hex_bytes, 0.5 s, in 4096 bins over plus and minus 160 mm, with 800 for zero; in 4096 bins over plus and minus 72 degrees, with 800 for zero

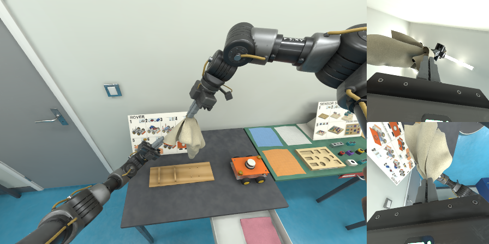R 28 350 435, -43 90 0, 21 10 -97, 2. L -101 523 453, 73 -65 22, -65 -76 -5, 2. Base. Head -5 42. Camera 1639, 0 67 74, 100 0 0

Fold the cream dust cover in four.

800800800800800800F3180C7FE7D6824808807FFF800800800800800
